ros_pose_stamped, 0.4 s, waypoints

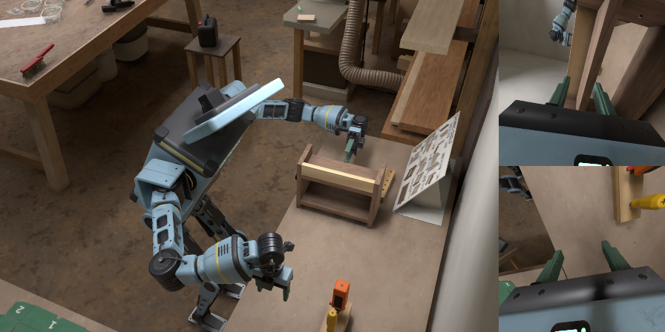R 520 -419 1042, 0 2 -100, 100 0 0, 72. L 531 308 988, 3 -100 0, 1 0 -100, 44. Base. Camera 863 -1164 2312, -34 65 -68, 90 42 -5
right_pose: {position: {x: 0.5199, y: -0.4191, z: 1.0421}, orientation: {x: -0.706, y: -0.709, z: -0.007, w: 0.006}}
right_gripper: {position: 0.0718}
left_pose: {position: {x: 0.5310, y: 0.3083, z: 0.9885}, orientation: {x: -0.007, y: 0.708, z: -0.706, w: 0.014}}
left_gripper: {position: 0.0439}
base: {forward: 0.0000, left: 0.0000, turn_left: 0.000}

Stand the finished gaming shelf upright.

right_pose: {position: {x: 0.5198, y: -0.4192, z: 1.0418}, orientation: {x: -0.706, y: -0.709, z: -0.007, w: 0.006}}
left_pose: {position: {x: 0.5303, y: 0.3132, z: 1.0507}, orientation: {x: -0.008, y: 0.707, z: -0.707, w: 0.011}}
base: {forward: 0.0001, left: 0.0001, turn_left: 0.000}
